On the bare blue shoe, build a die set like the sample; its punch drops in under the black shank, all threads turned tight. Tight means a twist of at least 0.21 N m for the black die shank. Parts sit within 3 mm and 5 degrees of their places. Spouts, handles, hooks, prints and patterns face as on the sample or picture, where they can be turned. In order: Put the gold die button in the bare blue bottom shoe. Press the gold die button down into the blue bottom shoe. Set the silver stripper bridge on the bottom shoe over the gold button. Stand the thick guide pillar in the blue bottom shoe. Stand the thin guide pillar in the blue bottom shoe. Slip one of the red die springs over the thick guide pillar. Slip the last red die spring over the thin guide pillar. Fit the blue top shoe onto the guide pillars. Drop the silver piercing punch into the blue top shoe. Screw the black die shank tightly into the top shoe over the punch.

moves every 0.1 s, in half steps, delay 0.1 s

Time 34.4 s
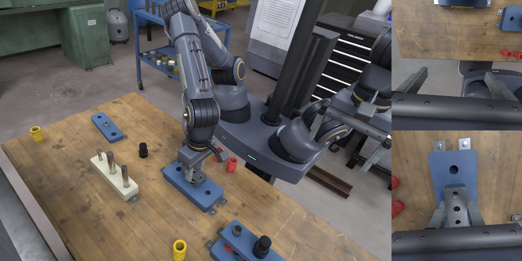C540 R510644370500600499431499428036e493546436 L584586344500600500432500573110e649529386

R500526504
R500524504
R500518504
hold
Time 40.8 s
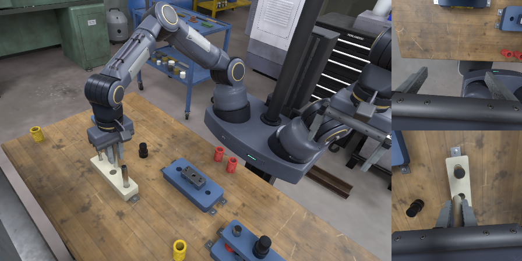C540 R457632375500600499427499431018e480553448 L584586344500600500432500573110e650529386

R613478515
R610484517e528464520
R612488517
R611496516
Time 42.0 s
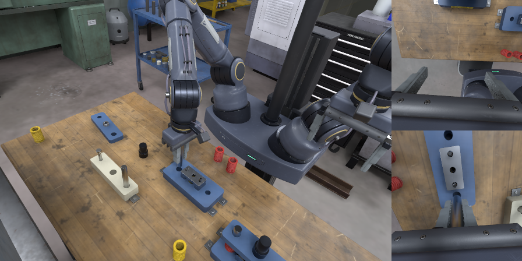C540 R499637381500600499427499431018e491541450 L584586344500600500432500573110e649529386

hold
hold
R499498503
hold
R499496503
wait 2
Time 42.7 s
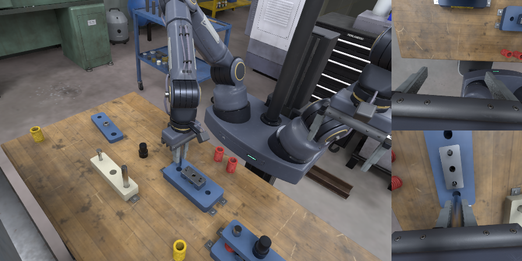C540 R499637381500600499427499431018e491541450 L584586344500600500432500573110e649529386

R503508501
R504516500
R503518501
R501518502
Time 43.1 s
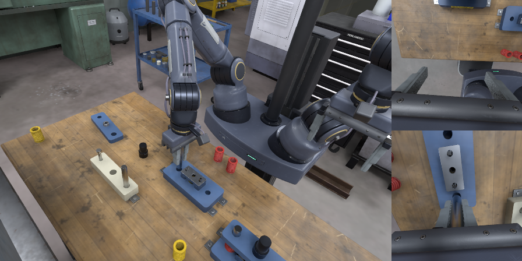C540 R499640381500600499427499431018e491542449 L584586343500600500432500573110e649529386

R501520502
R501520502
R499522503
R499532503
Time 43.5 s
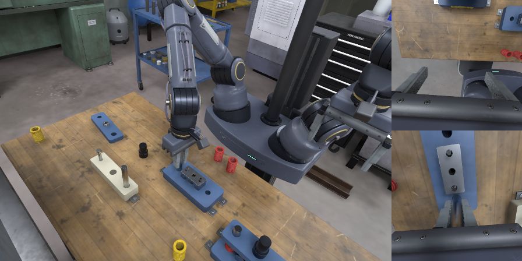C540 R499643381499600499427499431018e490543447 L584585344500600500432500573110e649529386

R499540503
R499546503
R499550503
R500548504
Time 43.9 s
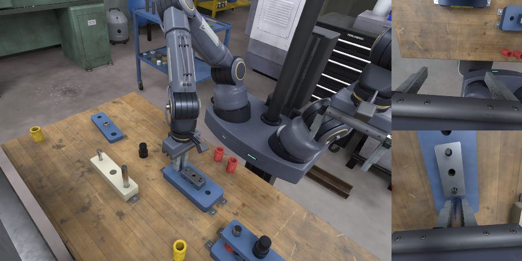C540 R499646381499600499427499431019e489545445 L584586344500600500432500573110e649529386

R500542504
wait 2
R500528504502500499517
R500518504
R500506504
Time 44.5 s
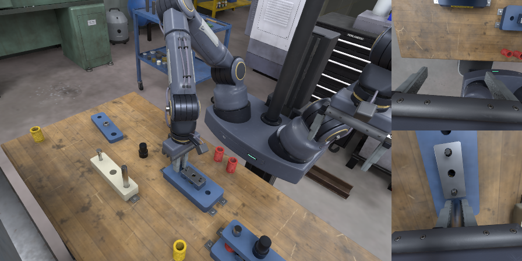C540 R500647381500600499427499431020e489545445 L584586344500600500432500573110e649529386

R500496504
R499494503
R499490503
R501466502
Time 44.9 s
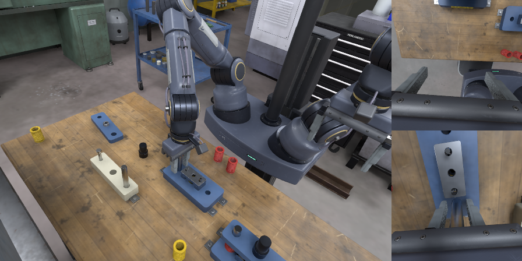C540 R499647381500600500427500431036e489545446 L584586343500600500432500573110e649529386

R501436502
R501410502
R498398501e517474537
R478402490e508486525
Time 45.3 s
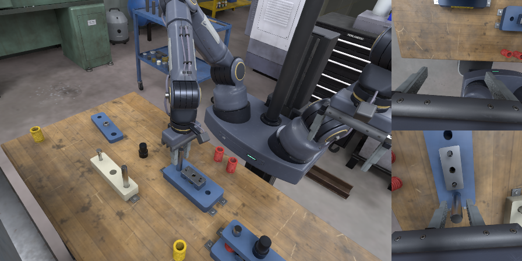C540 R499631381500600499427499431036e493539453 L584585344500600500432500573110e649529386

R451422480
R424454466
R405480456
R398498453
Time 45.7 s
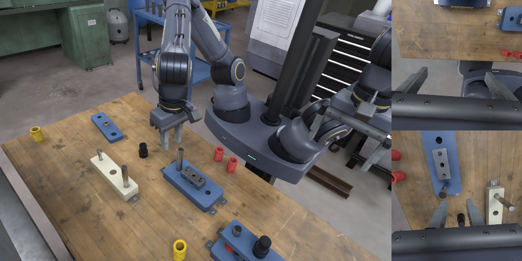C540 R487617375500600500427500431036e490542450 L584586344500600500432500573110e649529386

R396504454
R403520457
R412540461
R446574476
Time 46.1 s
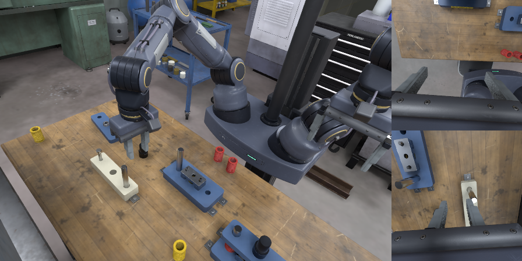C540 R465620365501600500427500431036e484553439 L584586344500600500432500573110e650529386

R482598492
R499598503
R502582503e481530495
R501558502e485526495
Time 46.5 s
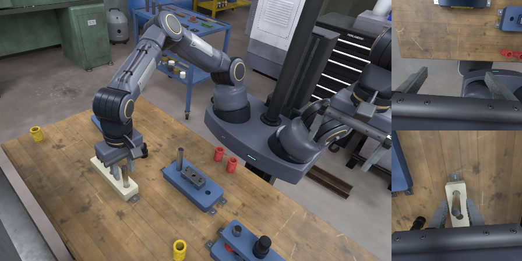C540 R461637363500600500427500431036e481559436 L584586344500600500432500573110e650529386

R501536502e492518495
R503516501e496508498
hold
hold
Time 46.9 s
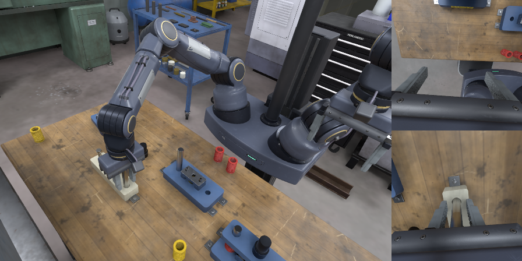C540 R461646362500600500427500431036e479563435 L584585344500600500432500573110e650529386

hold
R499498503500500500464
hold
hold
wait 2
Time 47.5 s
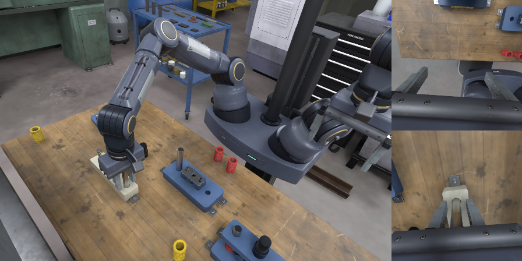C540 R461646362500600500427500431036e479563435 L584586344500600500432500573110e650529386

hold
hold
hold
R501496502
R501478502
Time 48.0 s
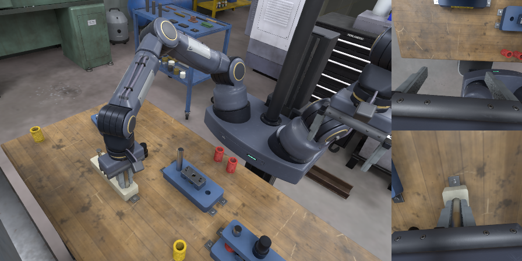C540 R461646362500600500427500431015e479563435 L584586344500600500432500573110e650529386

R503456501
R507440500
R517434502
R548438499
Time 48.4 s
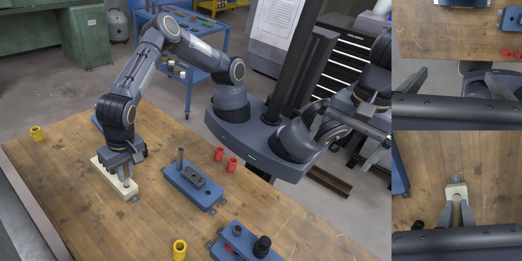C540 R462635362500600500427500431015e481558437 L584586344500600500432500573110e650529386

R582450498
R603470498
R609484496
R612492497
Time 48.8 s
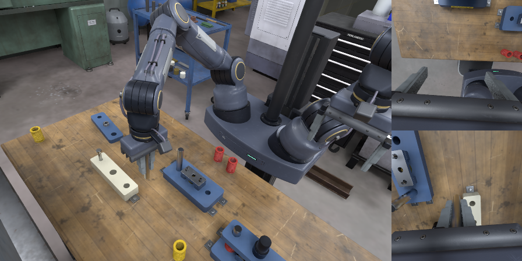C540 R479628362500600500427500431015e486551438 L584586344500600500432500573110e650529386

R612494497
R607496497
R609498496e529488483
R606508498e528494477
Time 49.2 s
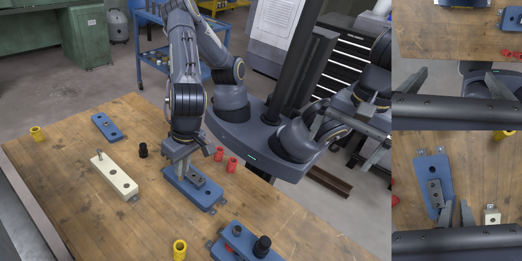C540 R503627361500600500427499431015e494546436 L584586343500600500432500573110e650529386

R600522497e528498472
R566538498e516506472
R531546501e503514477
R506530503
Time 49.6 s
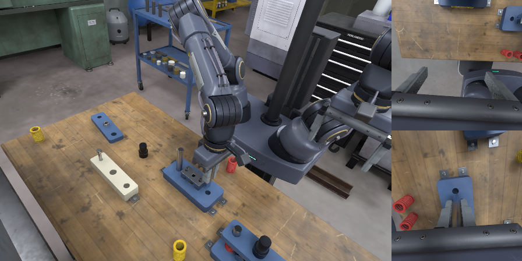C540 R521634360500600500427500431015e499545430 L584586343500600500432500573110e649529386

R500510504
hold
hold
R501506502
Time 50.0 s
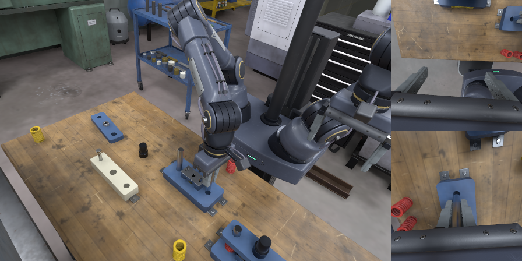C540 R521637360500600500427500431015e499547429 L584586343500600500432500573110e649529386

R501514502
R501518502
R501516502
R499518503
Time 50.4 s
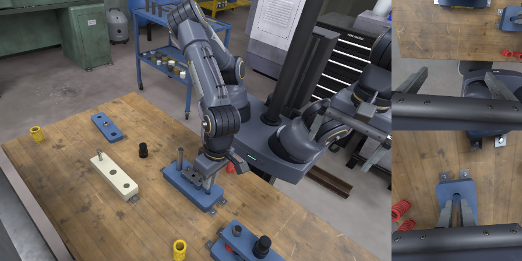C540 R521640360500600500427500431015e499548427 L584586343500600500432500573110e650529386

R499520503
R499524503
R499534503
R499542503
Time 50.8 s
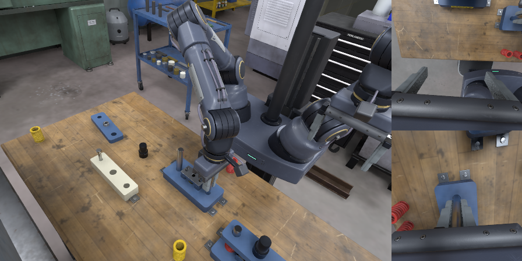C540 R521642360500600499427499431015e498549426 L584585344500600500432500573110e649529386

R499548503
R499554503
R499554503
R499546503
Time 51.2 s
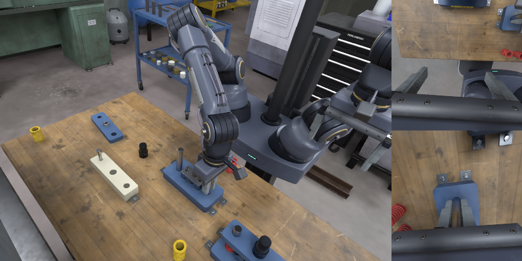C540 R521646359500600499427499431016e498550425 L584586344500600500432500573110e649529386

hold
hold
R499538505
R499540505
hold
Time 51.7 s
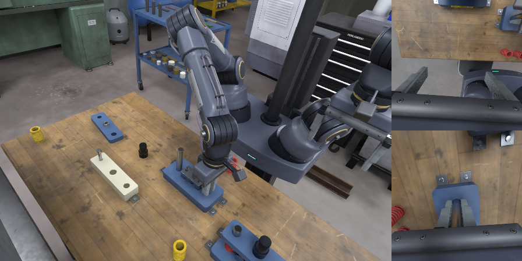C540 R521647359500600499427499431016e498551425 L584586344500600500432500573110e649529386

hold
R497528506501500502537
R497516506
R499506505
R499496505
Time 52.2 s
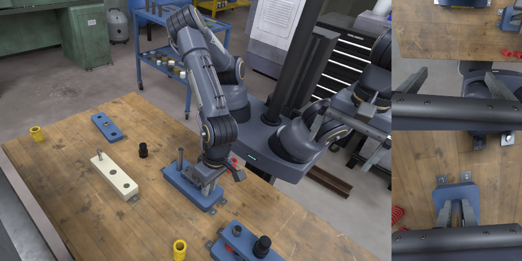C540 R521647359500600499427499431027e498551425 L584586343500600500432500573110e649529386

R498494504
R499490503
R501468502
R502440503
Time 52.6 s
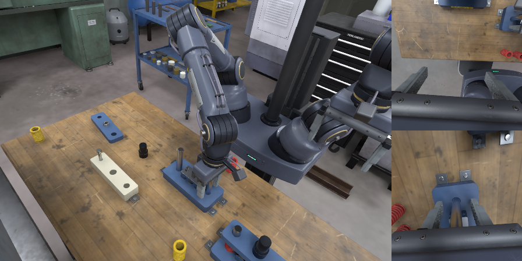C540 R521645360500600499427499431052e498550425 L584585343500600500432500573110e649529386

R500412504
R503396510
R508392525
R515402545e507462556
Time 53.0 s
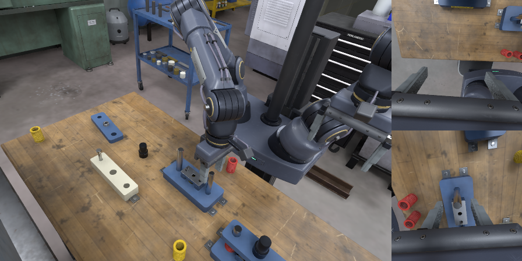C540 R522623362500600499427499431052e501541435 L584586343500600500432500573110e650529386

R522426568
R527454589
R532476602
R531500605
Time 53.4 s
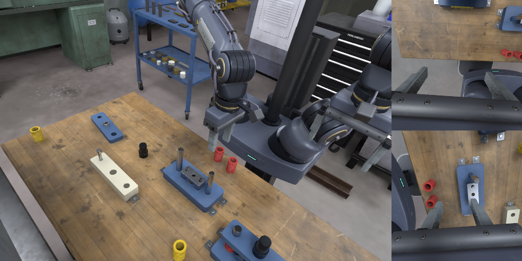C540 R526612376499600499427499431052e503534447 L584586344500600500432500573110e649529386

R532526602
R528552590
R520576565
R513590541
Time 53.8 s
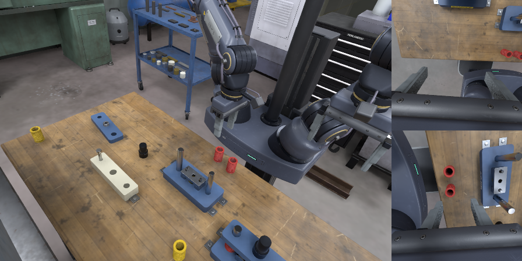C540 R533622398499600499427498431052e506528463 L584585344500600500432500573110e649529386

R509586523502500499500
R503566510
R502538503
R501512502
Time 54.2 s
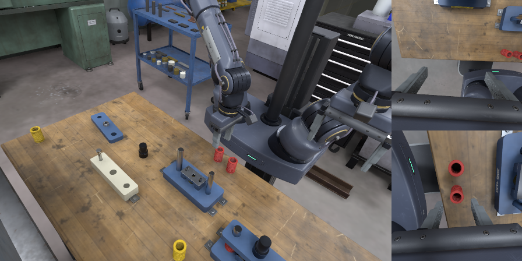C540 R534636401500600500427500431052e504530457 L584586343500600500432500573110e649529386

hold
hold
R500510500
R502522499
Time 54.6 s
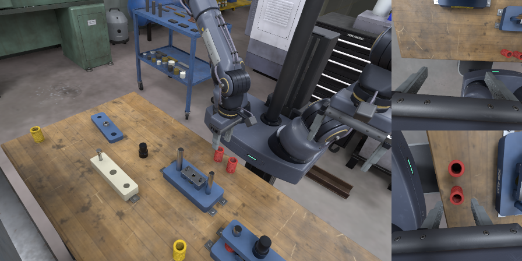C540 R534637400500600499427499431052e504531456 L584586344500600500432500573110e649529386

R502532499
R501534502
R499530503
R501522502
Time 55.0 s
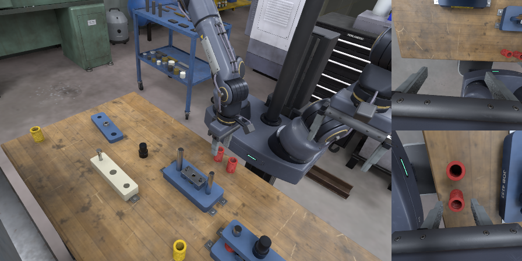C540 R534645400500600500427500432052e503533449 L584586343500600500432500573110e649529386

R501512502
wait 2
R501498502500500500460
R501498502500500500460
R501500502500500500460
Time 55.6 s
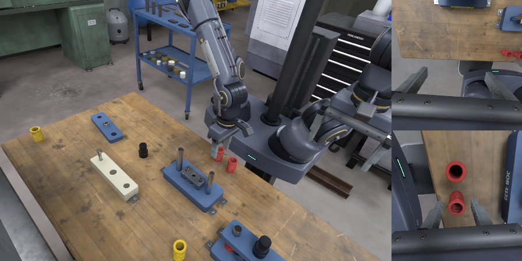C540 R534646400500600500427500431052e503534448 L584586343500600500432500573110e649529386

R499500503
R499500503500500500460
R501498502500500500466
R501494502
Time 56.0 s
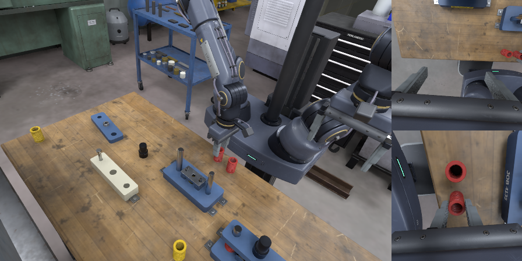C540 R534646400500600500427500431031e503534448 L584586343500600500432500573110e649529386

R498474501
R495448499
R481422491
R462410483
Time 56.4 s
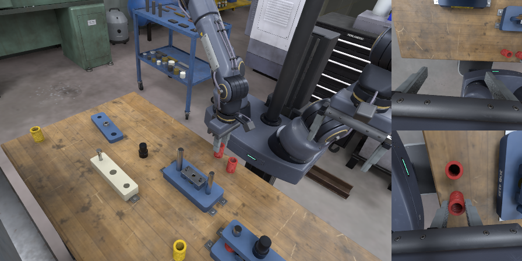C540 R532636399500600500427500431030e503531455 L584586343500600500432500573110e649529386

R442412472
R428426464
R420434459
R416436456
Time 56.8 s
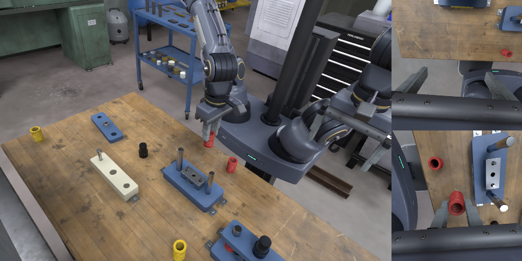C540 R520621392500600500427500431030e503530462 L584586344500600500432500573110e649529386

R415440457e476514491
R418448460
R442484472
R467514483
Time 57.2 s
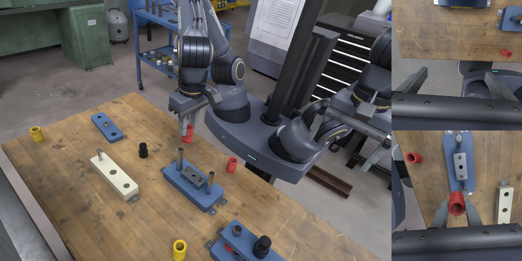C540 R501610382500600500427500431030e497534459 L584586343500600500432500573110e649529386

R485516495
R497506499498500501500
hold
hold
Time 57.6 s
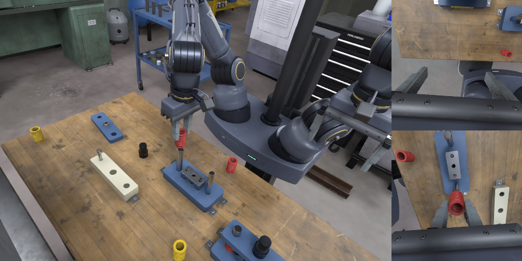C540 R499612381500600499427500431030e496535458 L584586344500600500432500573110e649529386

hold
hold
hold
R504498502
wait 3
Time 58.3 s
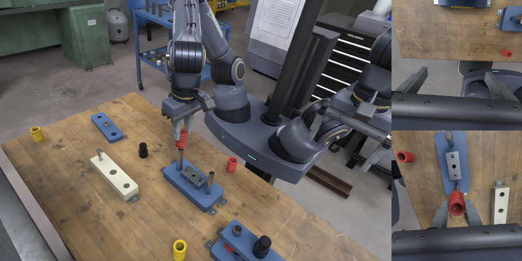C540 R499612381500600499427499431030e497535458 L584586344500600500432500573110e649529386

R501508502
R501518502
R501522502
R501522502
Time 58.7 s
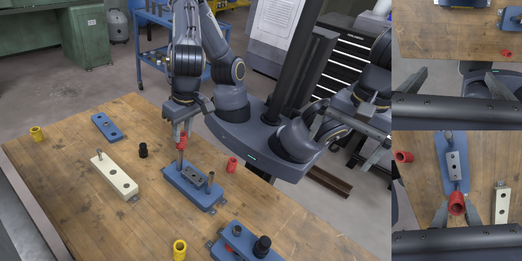C540 R499615381500600500427500431030e496535457 L584586344500600500432500573110e649529386

R501532502
R501546502
R501558502
R501566502
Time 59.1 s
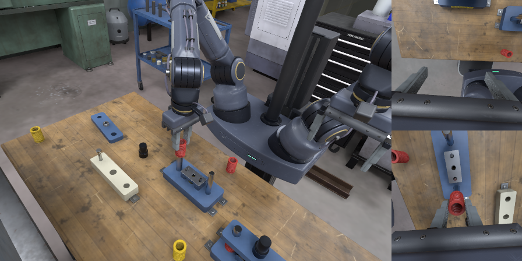C540 R499625381500600500427500431030e494537454 L584586344500600500432500573110e649529386

R499566503
R501560502
R501544502
R501524502
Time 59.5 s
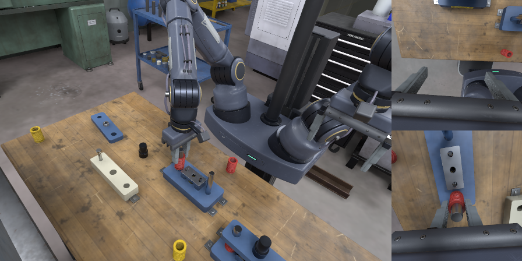C540 R499638381500600500427500431030e491541449 L584586343500600500432500573110e649529386

R502510503
hold
hold
R501498502
hold
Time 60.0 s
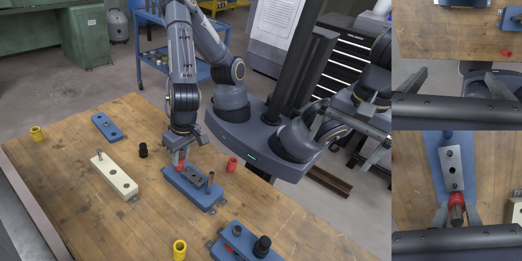C540 R499639381500600499427499431030e491541449 L584586344500600500432500573110e649529386

hold
hold
R501498502500500500522
hold
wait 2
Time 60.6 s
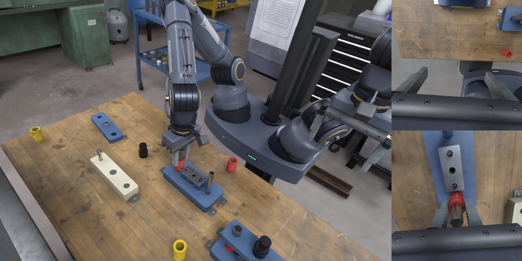C540 R499639381500600500427500431036e491542449 L584586344500600500432500573110e649529386

hold
hold
hold
R501478502
R502450503
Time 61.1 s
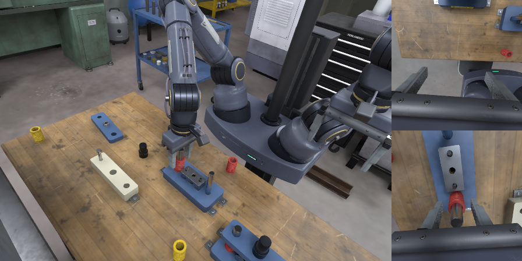C540 R499639381500600500427500431052e491542449 L584586344500600500432500573110e649529386

R509422504
R519402505
R543408510
R568430513
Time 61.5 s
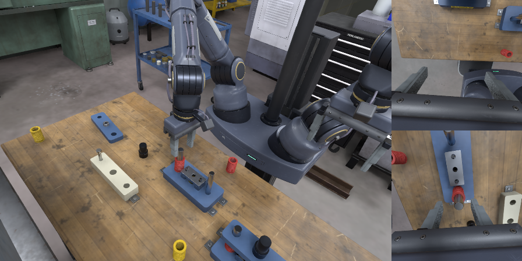C540 R501624381500600499427499431052e495536454 L584586344500600500432500573110e649529386

R591470516
R599512518
R601536517
R603544518
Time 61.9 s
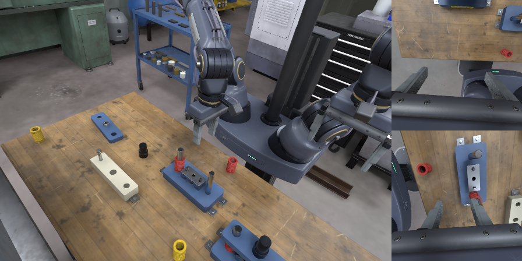C540 R519617384499600499427499432052e502532456 L584586344500600500432500573110e649529386

R596552518
R589560517
R564562514
R533558509
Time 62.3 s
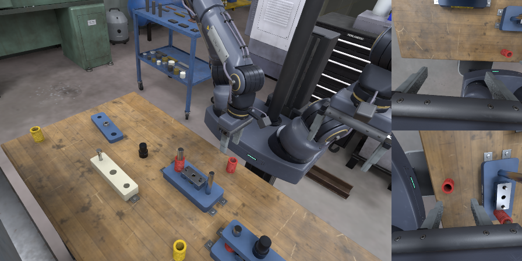C540 R540628388499600500427499431052e507532447 L584586343500600500432500573110e649529386

R512540505
R504514502
hold
hold
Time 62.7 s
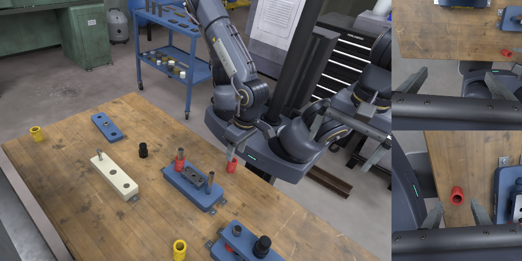C540 R544637388500600500427499432052e508533442 L584586343500600500432500573110e649529386

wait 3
R498498501
hold
R499498503
hold
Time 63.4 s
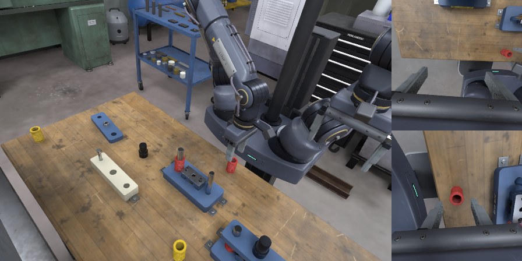C540 R544637388500600500427499432052e508534442 L584586343500600500432500573110e649529386

hold
R501510502
R501522502
R501532502e493514476
R501536502
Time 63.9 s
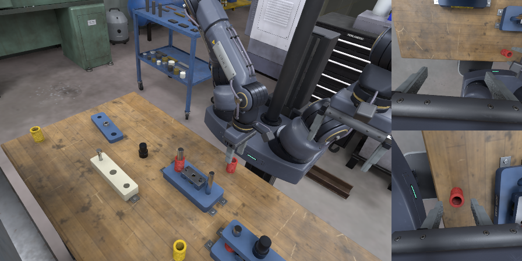C540 R544641388500600500427499432052e507535439 L584586343500600500432500573110e649529386

R501532502
R500522504
hold
R501502502
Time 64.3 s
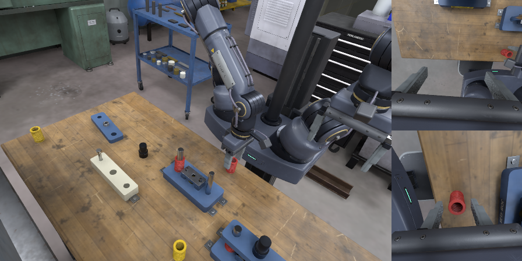C540 R544646388500600500427500431052e507537436 L584586343500600500432500573110e649529386

hold
hold
R499498503500500500460
R499498503500500500460
R499498503500500500460
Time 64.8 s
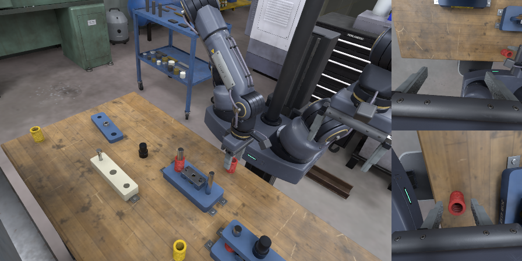C540 R544646388500600500427500431052e507537435 L584586343500600500432500573110e649529386

hold
R501498502500500500463
hold
R501494502
